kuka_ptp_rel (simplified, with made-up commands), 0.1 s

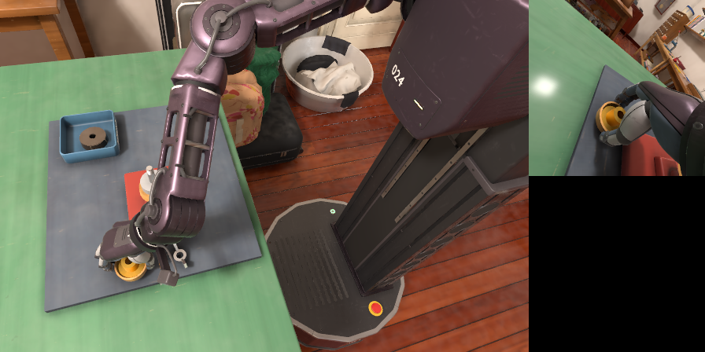R joints 77 -1 -116 64 47 -64 103, 579 55 36, 0 0 -100, 96 -27 0, 47, tips 13 7 104, 20 68 106, 5 67 105, -8 33 52, -17 33 47. Torso joints 670. Base. Camera 473 302 653, -24 -50 -83, -95 28 10

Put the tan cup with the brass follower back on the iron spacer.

PTP_REL {A1 2.28, A2 1.36, A3 1.35, A4 3.32, A5 1.10, A6 -2.17, A7 -0.40}
GRIP(32.4)
SET_little({little_x -0.5, little_y 0.0, little_z -1.1})
